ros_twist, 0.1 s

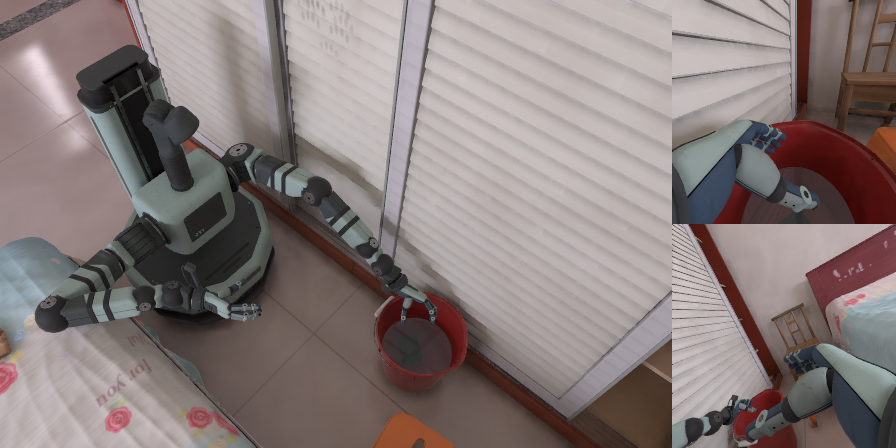R 470 -118 542, 35 92 -17, 93 -33 15, 81, tips 13 -10 103, 18 89 104, 3 90 105, -11 90 102. L 797 226 300, 54 -50 -68, -73 -68 -7, 75, tips 13 5 104, 18 -83 105, 3 -83 105, -10 -82 103. Camera 1092 -464 1828, -39 42 -82, 74 67 0

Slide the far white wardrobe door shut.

right_twist: {linear: {x: 0.000, y: 0.000, z: 0.000}, angular: {x: 0.00, y: 0.00, z: 0.00}}
right_gripper: {position: 0.081}
right_thumb: {thumb_x: 0.000, thumb_y: 0.000, thumb_z: 0.000}
right_index: {index_x: 0.000, index_y: 0.000, index_z: 0.000}
right_middle: {middle_x: 0.000, middle_y: 0.000, middle_z: 0.000}
right_ring: {ring_x: 0.000, ring_y: 0.000, ring_z: 0.000}
left_twist: {linear: {x: 0.000, y: 0.000, z: 0.000}, angular: {x: 0.00, y: 0.00, z: 0.00}}
left_gripper: {position: 0.074}
left_thumb: {thumb_x: 0.000, thumb_y: 0.000, thumb_z: 0.000}
left_index: {index_x: 0.005, index_y: 0.009, index_z: 0.001}
left_middle: {middle_x: 0.000, middle_y: 0.000, middle_z: 0.000}
left_ring: {ring_x: 0.000, ring_y: 0.000, ring_z: 0.000}
